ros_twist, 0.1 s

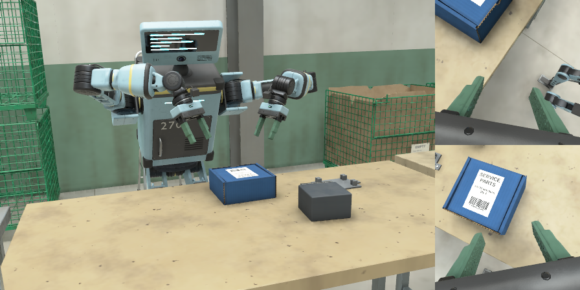R 575 -46 190, 41 30 -86, 57 -82 -1, 70. L 450 242 148, 16 -47 -87, -94 -34 1, 68. Base. Camera 1924 -400 501, -93 29 -24, 30 95 -3

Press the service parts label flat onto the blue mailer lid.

finished: true
